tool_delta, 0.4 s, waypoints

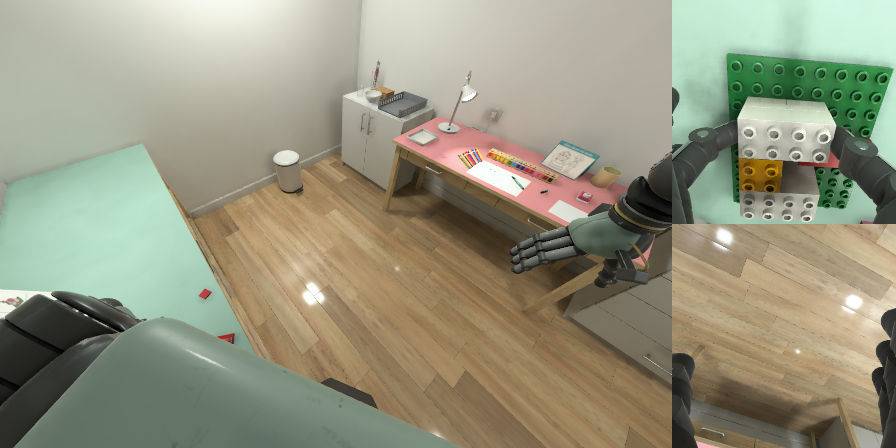R 448 399 226, 0 100 0, -94 0 34, 126, tips 0 -75 145, 23 74 147, 0 74 147, -23 74 147. L -626 754 178, -1 100 1, 74 0 68, 57, tips 0 39 144, 23 -78 145, 0 -36 146, -23 -78 145. Base. Head 20 49. Camera 799, 0 75 66, 100 0 0

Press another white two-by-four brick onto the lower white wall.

R500500500500500500500i500500500m500500500r500500500 L500499499499501500486t500487498i500500500m500521495r500500500 B500500500
